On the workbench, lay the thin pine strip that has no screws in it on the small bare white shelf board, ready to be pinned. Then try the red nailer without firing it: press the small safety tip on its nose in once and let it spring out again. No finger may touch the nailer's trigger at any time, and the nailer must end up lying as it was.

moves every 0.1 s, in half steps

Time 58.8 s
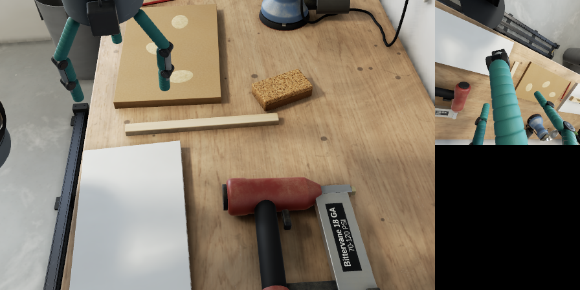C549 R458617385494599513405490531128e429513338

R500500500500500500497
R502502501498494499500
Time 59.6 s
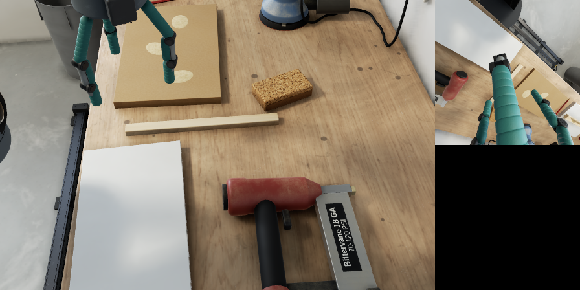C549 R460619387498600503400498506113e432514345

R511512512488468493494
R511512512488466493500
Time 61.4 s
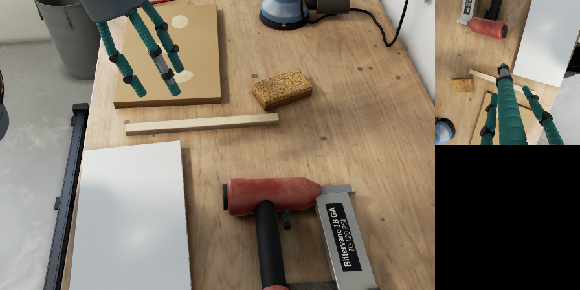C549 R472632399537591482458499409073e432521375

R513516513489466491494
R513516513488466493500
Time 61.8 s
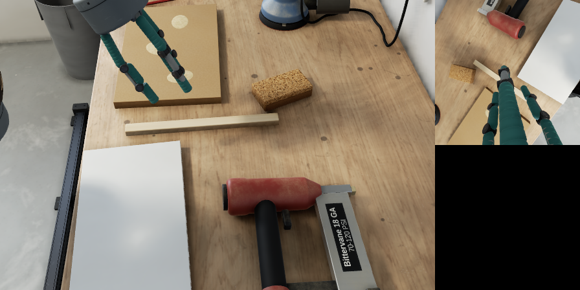C549 R474636402547587485483493402064e431524380

R513518513490466497495
R511520512490466497500
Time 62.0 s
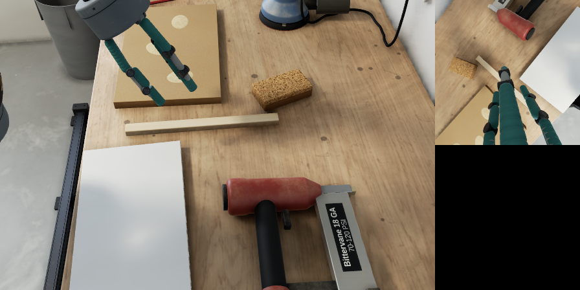C549 R476638403550586488496488401060e432525381

R513522513490466494495
R514522512489468491500
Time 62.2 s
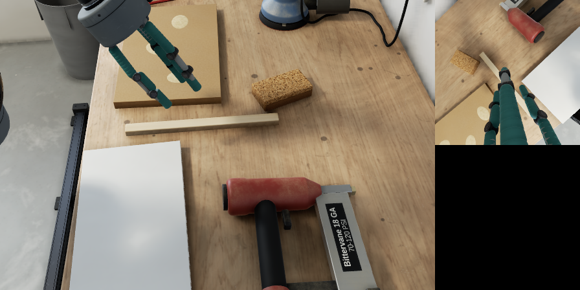C549 R477641405554584491508484402056e432527383

R514524512489468491496
R514528512489466491500
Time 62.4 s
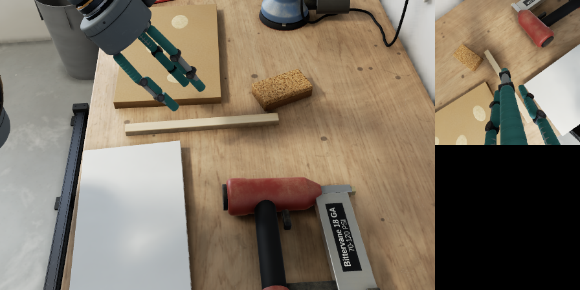C549 R479644406558582494520479404053e432530386

R515530510489466491497
R515534510491468492500
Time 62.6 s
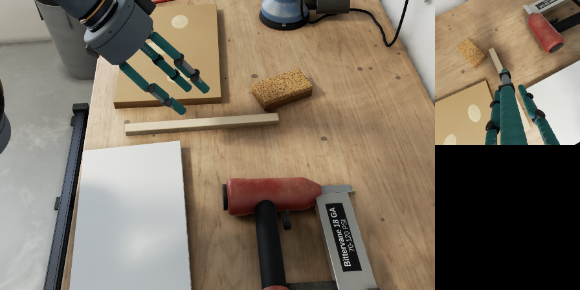C549 R480647407561579498531474409050e432533388

R515538510491470492500
R515538507492474494500
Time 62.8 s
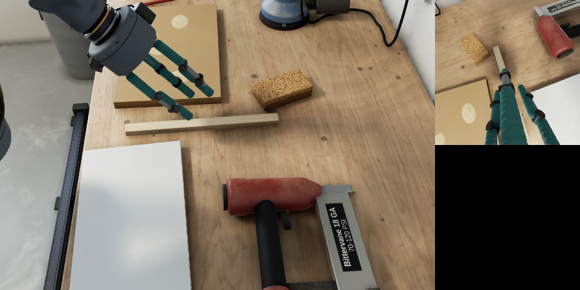C549 R482652408563578502540470414050e433537390

R512532505495482496500
R506520502498490499500
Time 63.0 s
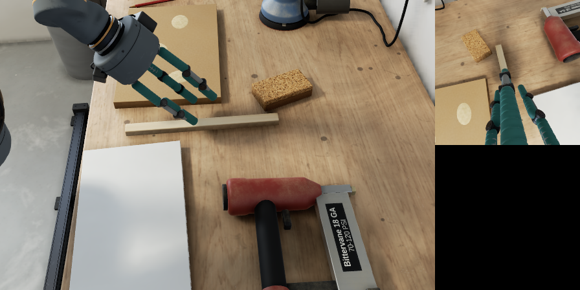C549 R483655409564577504544468416050e434541391

hold
hold
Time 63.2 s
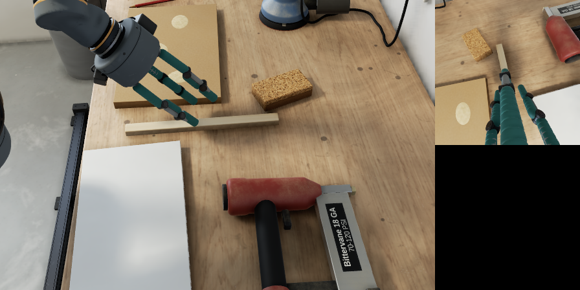C549 R483655409564577505545468417050e434542391

R500500500500500500500
R501500498500500500496
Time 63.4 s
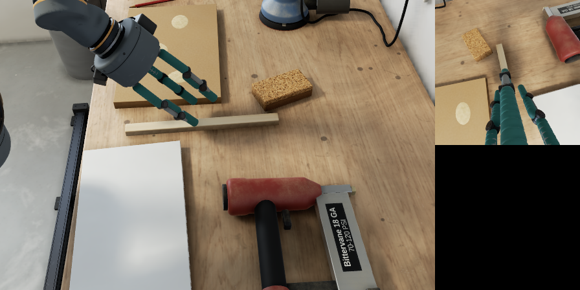C549 R483655409564577505545468417050e434542391

R503506500
R504516501500500500490
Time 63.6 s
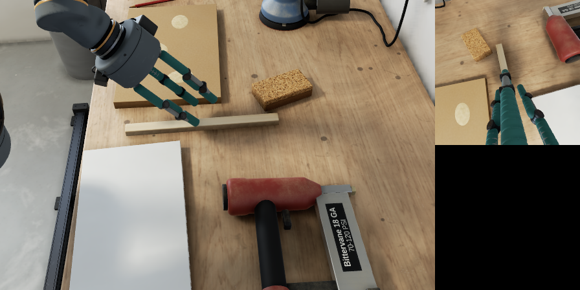C549 R483656409564577505545468417045e434543391

R506526502
R509534502500500500493
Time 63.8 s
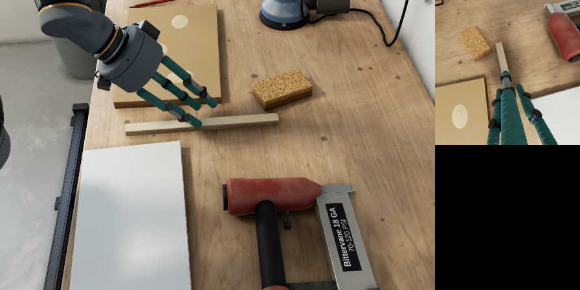C549 R484660409564577505545468417038e435545392

R510534501
R507528501
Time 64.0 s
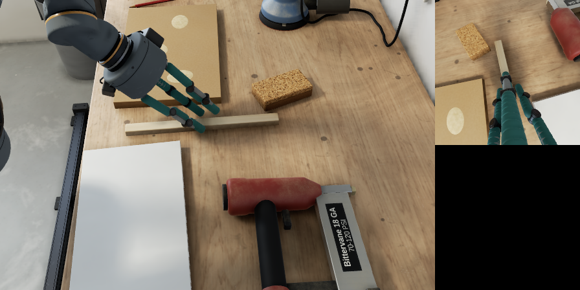C549 R485663409564577505545468417036e436549393

R504516501
R502506501500498500479
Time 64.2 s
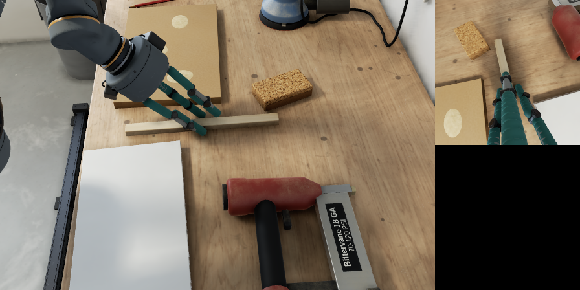C549 R486665409564577505545468417034e437551394

hold
hold
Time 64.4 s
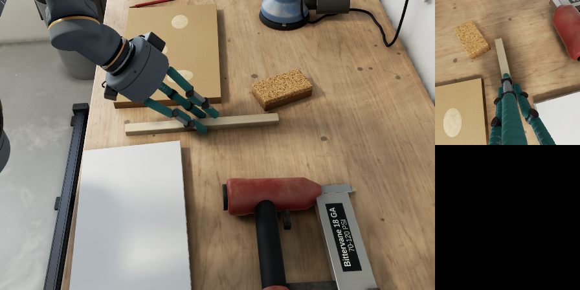C549 R486665409564577505546468417027e437551394

R500502500
hold
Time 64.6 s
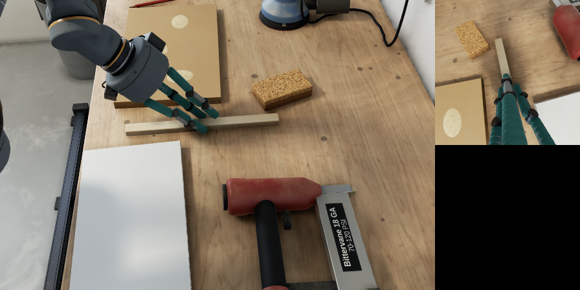C549 R486665409564577505546468417026e437551394

hold
R500484497500502500500
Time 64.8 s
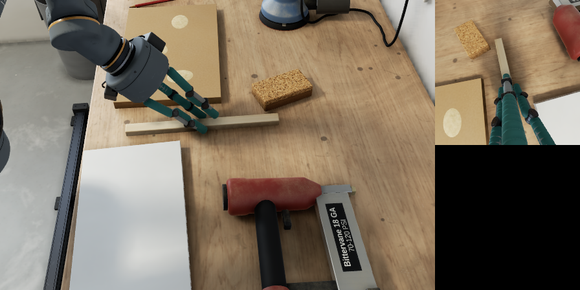C549 R486665409564577505546467417026e437551394

R498462493500504500500
R493436486500510500500
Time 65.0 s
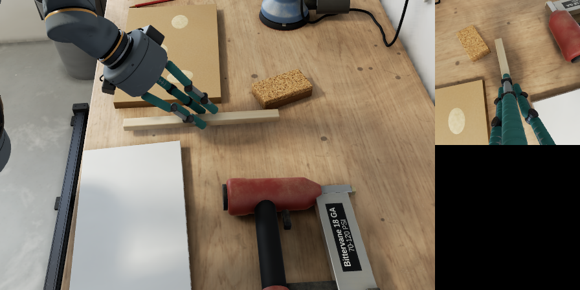C549 R485659408564577504544468416026e436547392

R488418477500516500500
R484424466498526499500
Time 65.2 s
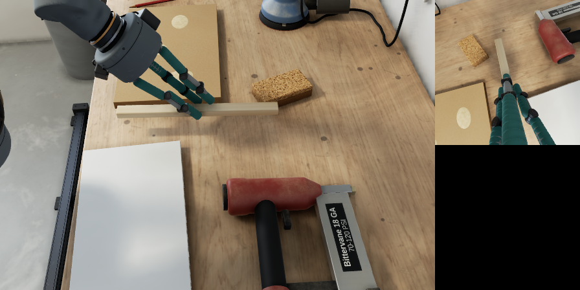C549 R484650405564577500538469413026e435539388

R479440456498534499500
R476460454498538499500
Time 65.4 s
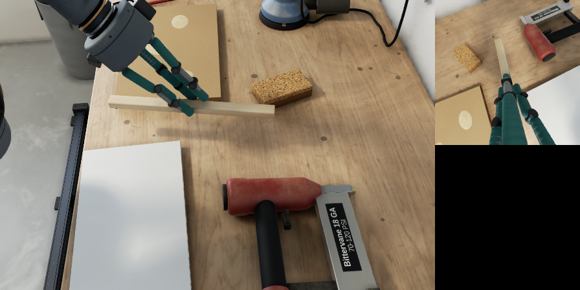C549 R481644400563577492526469409026e432533386

R477476452498538499500
R479486451498538499500
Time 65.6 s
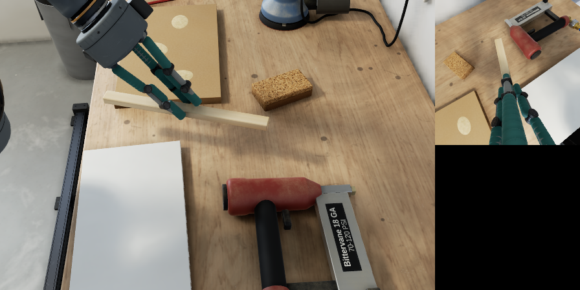C549 R479642395562577483513468406026e431531386

R477492452498538499500
R476496454498538499500
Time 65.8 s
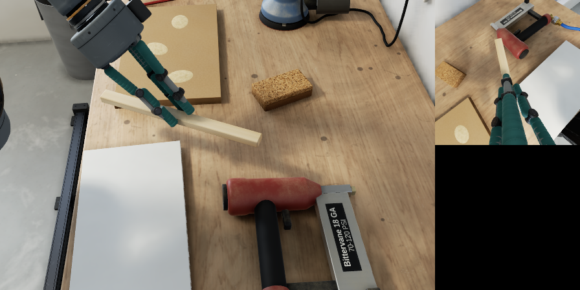C549 R477641390559576474499468405026e430531387

R476498454499538502500
R478500455499538502500e507498514
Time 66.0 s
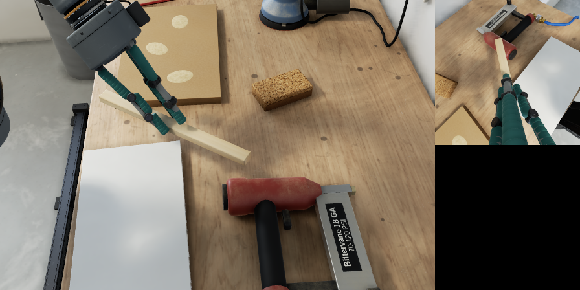C549 R474641385554577466486468406026e430531387

R479502454500538500500
R478502455500538500500
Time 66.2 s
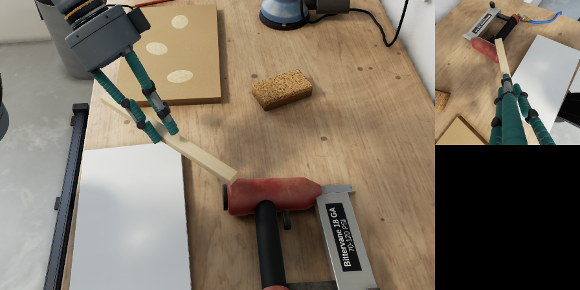C549 R472641379549577458472468409026e431531389

R476500454500538500500
R476502454500536500500
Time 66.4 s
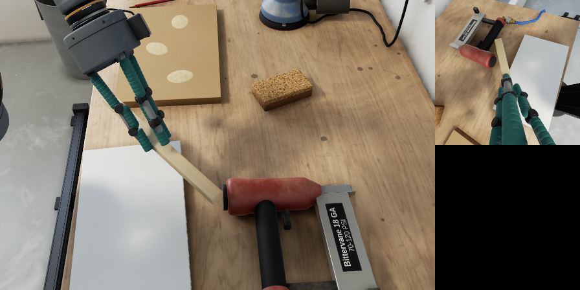C549 R469641374542577452459468414026e433531389

R476506454500536500500
R476510457499538502500
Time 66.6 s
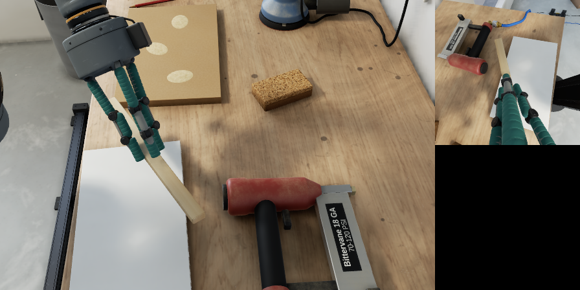C549 R466642369535577446448468421026e434531388

R478512455499538502500
R476518454500536500500
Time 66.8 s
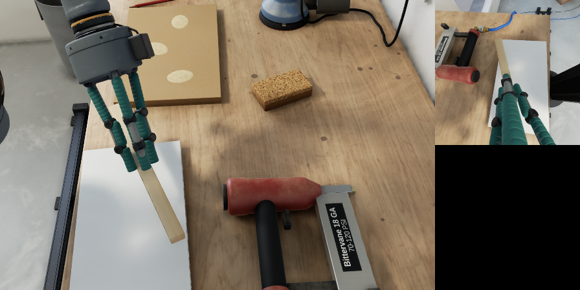C549 R464644364527576441437468429026e437532388

R475524453500536500500
R476532454500536500500
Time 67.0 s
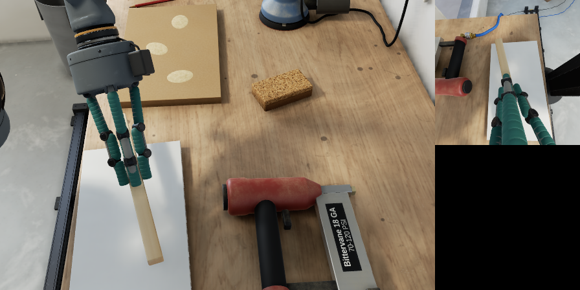C549 R461647359519576438428468439026e441534388

R478540458502532501500
R482538469502524501500
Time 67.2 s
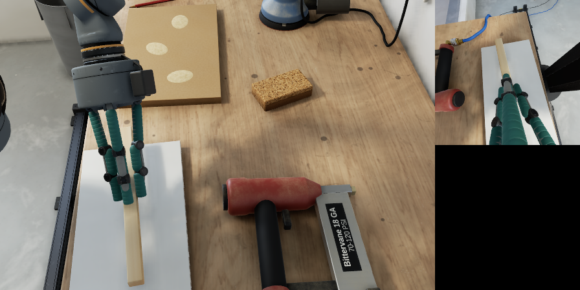C549 R459652354512576436421468447026e445538389

R488532480500514500500
R494518492500506500500
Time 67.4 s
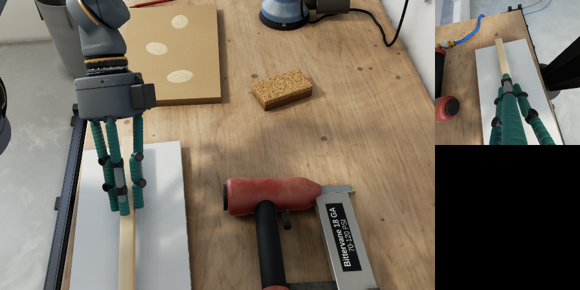C549 R458655353509576436419468451026e447541390

hold
hold
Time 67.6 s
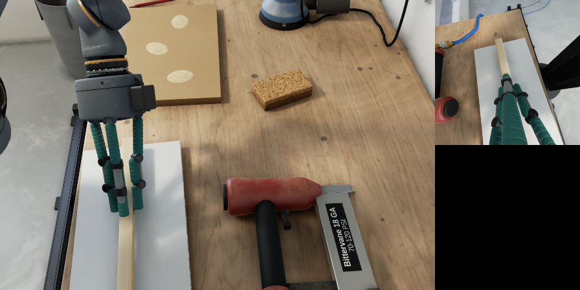C549 R458655353509576436419468451026e448541390

hold
R501510498
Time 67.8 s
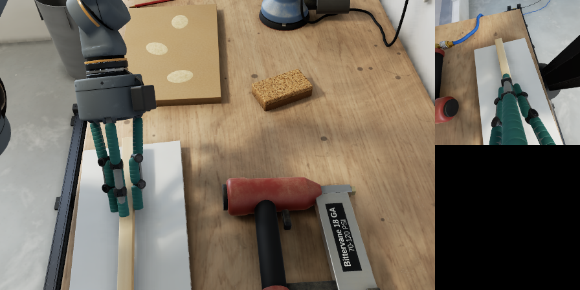C549 R458655353509576436419468451026e447541390

R501522498
R502526501
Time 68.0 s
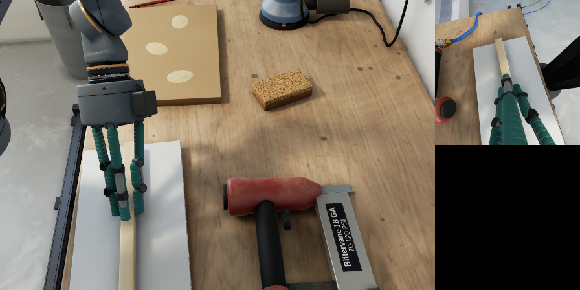C549 R458658353509576436419468451026e448543391

R502522501
R500514500
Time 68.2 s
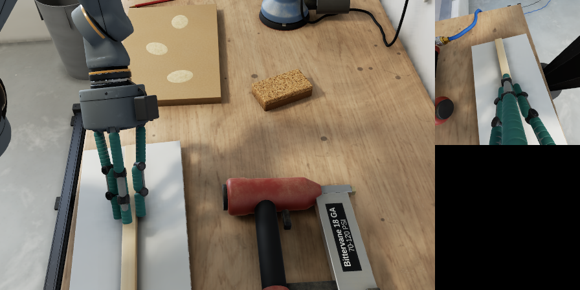C549 R458660353509576436419468451026e449546393

hold
hold
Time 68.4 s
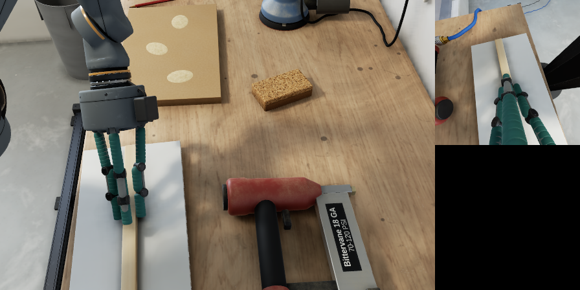C549 R458660353509576436419468451026e449546393

R500500500500500500511
hold
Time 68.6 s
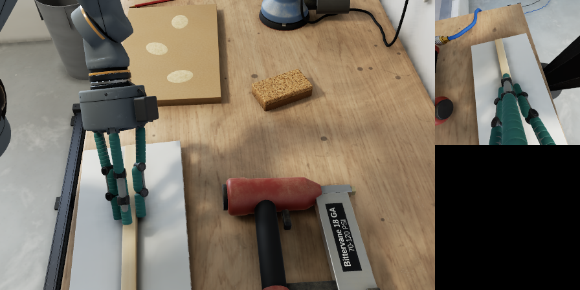C549 R458660353509576436419468451029e449546393

hold
hold
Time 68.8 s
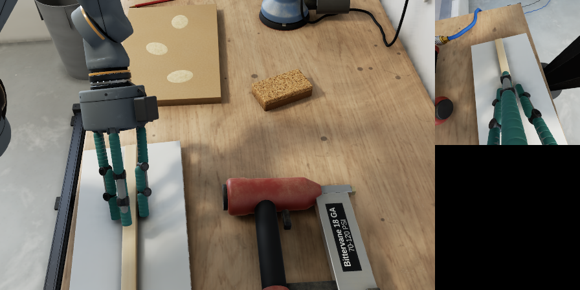C549 R458660353509576436419468451037e449546393

hold
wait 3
R504486501503502500503
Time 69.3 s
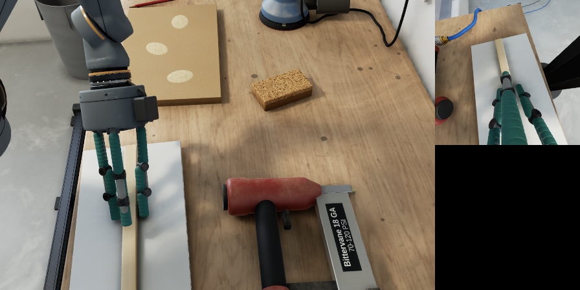C549 R458660353509576436419468451037e449546393

R514470502504504498510
R530452504508506496500
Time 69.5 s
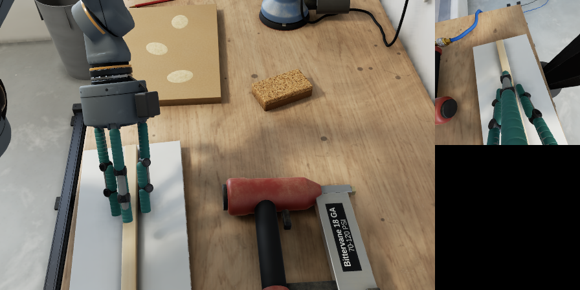C549 R459657353508577437418469452042e449543390

R548442509514510493515
R569450511518514491500
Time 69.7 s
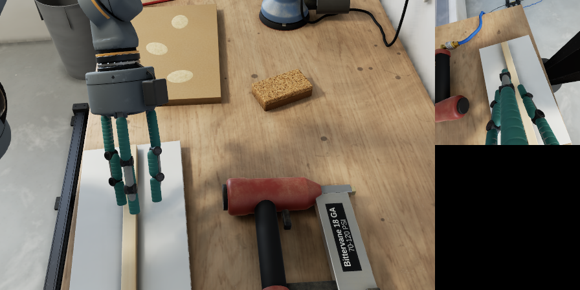C549 R464650354508580441416474453051e450536382

R583464513522518490515
R592478515523520488500
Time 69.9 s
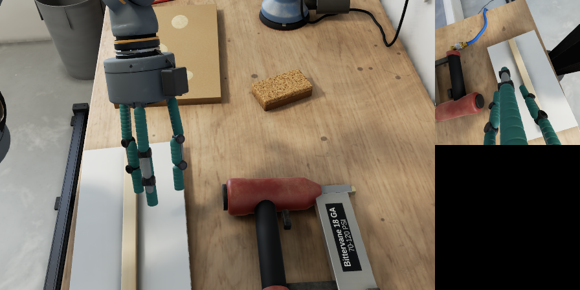C549 R473646356507585448412480457061e453531373

R594490516523520488513
R594496516526520488500
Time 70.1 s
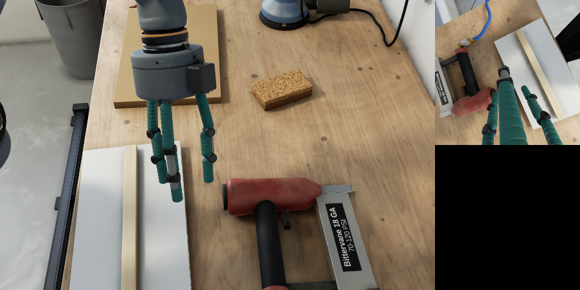C549 R483645357506589455408488463069e457530367

R594496516526520488513
R594496516524520487500
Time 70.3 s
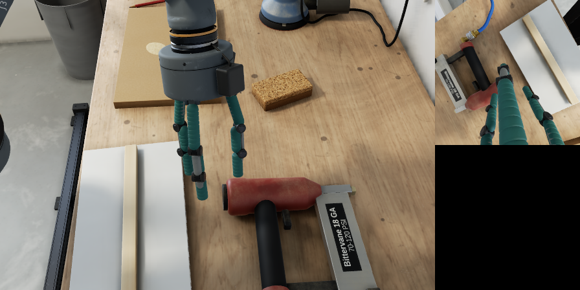C549 R493644359507593463405495469077e461531362

R594498516524520487514
R594498516526518488500
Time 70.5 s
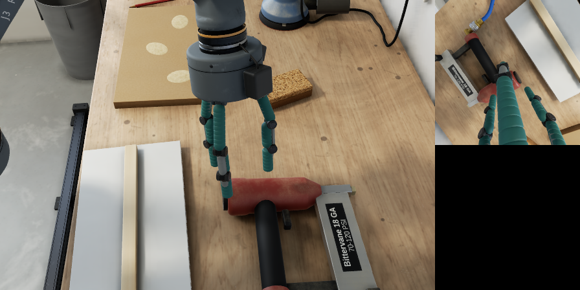C549 R504644361508595471403501477086e465532358

R594500516527518486513
R594506516527520486500
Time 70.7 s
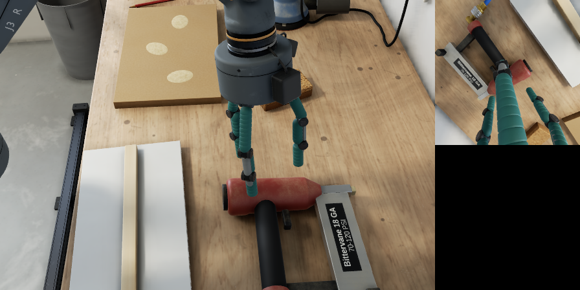C549 R514644363511597480402508484095e469533354

R594514516526520488508
R587526515523518488500
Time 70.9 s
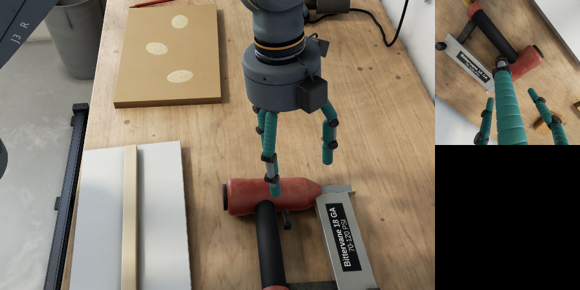C549 R524645365513598489401512493102e474537352

R575536513520514488500
R552536510515510492500
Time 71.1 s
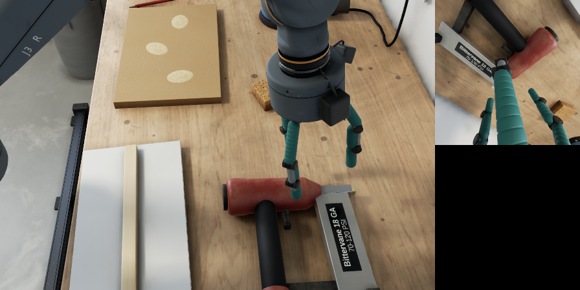C549 R533649366516599495401516500103e478541350

R529528506509506495500
R512516505
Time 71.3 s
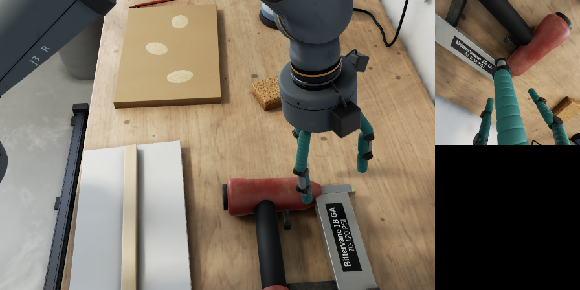C549 R536652367517598498402517504103e481544349

hold
hold
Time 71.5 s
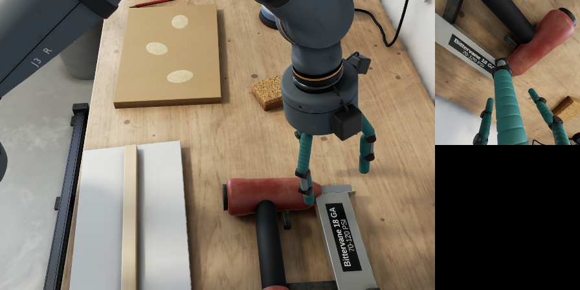C549 R537653367518598498402518504103e481545349

hold
R502512501
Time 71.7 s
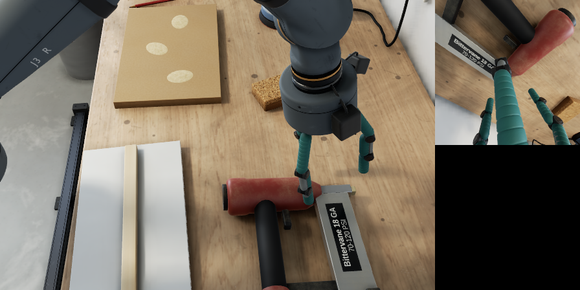C549 R537653367518598499402518504103e481545349

R504528501
R504542501500500497500
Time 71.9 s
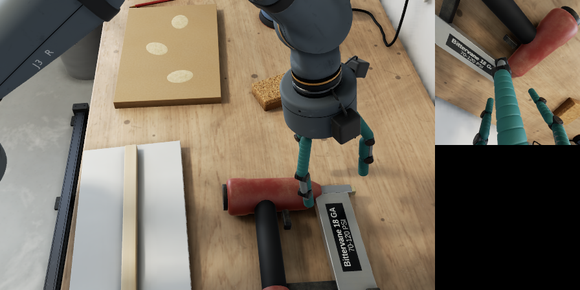C549 R537656367518598499402518504103e482546350

R506548500
R504540501
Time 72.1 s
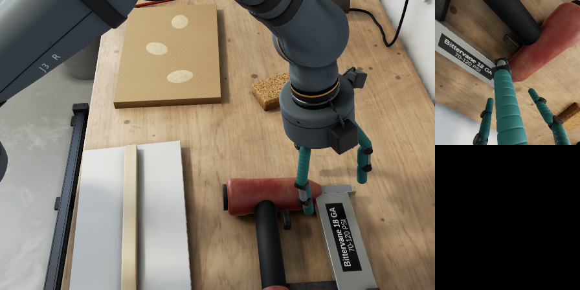C549 R538661367519598498402519504103e484550351

R504528501
R500516500
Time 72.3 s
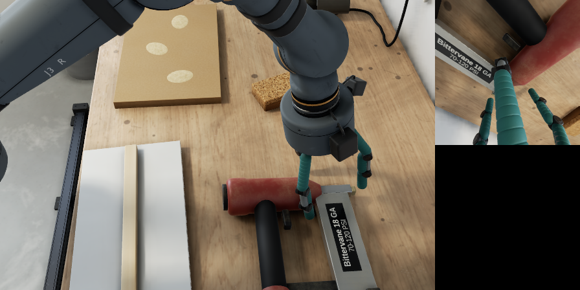C549 R538664367519598498402519504103e485552351

hold
R500500500
